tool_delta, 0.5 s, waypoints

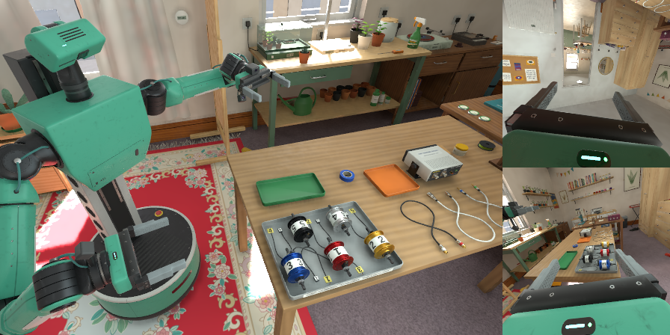R -178 504 353, 87 7 49, 49 3 -87, 110. L 63 364 806, 64 7 -77, 77 -9 63, 110. Camera 806, -1 64 77, 100 1 0

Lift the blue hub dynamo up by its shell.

R518500499 L482502499
